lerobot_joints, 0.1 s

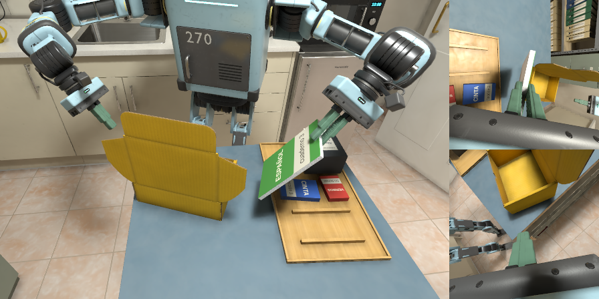R joints 93 52 -89 97 111 -63 -43, 480 -186 155, -1 55 -83, 98 -14 -10, 0. L joints 64 67 -37 98 98 -74 32, 512 364 256, 40 -50 -77, 3 -83 56, 10. Torso joints 503. Base. Camera 1023 279 612, -74 -18 -64, -26 97 3
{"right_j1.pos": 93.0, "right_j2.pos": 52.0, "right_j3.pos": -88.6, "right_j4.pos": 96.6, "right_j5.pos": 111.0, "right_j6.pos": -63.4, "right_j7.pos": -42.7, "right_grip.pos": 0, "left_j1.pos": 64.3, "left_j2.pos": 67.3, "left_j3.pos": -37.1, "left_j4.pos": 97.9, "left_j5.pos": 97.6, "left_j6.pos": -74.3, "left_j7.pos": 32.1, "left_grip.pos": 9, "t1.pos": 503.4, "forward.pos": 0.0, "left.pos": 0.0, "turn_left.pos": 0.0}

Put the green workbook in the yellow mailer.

{"right_j1.pos": 93.0, "right_j2.pos": 52.1, "right_j3.pos": -88.6, "right_j4.pos": 96.6, "right_j5.pos": 111.0, "right_j6.pos": -63.4, "right_j7.pos": -42.7, "right_grip.pos": 0, "left_j1.pos": 66.6, "left_j2.pos": 62.4, "left_j3.pos": -38.8, "left_j4.pos": 103.2, "left_j5.pos": 93.5, "left_j6.pos": -75.0, "left_j7.pos": 39.6, "left_grip.pos": 0, "t1.pos": 503.4, "forward.pos": 0.0, "left.pos": 0.0, "turn_left.pos": 0.0}
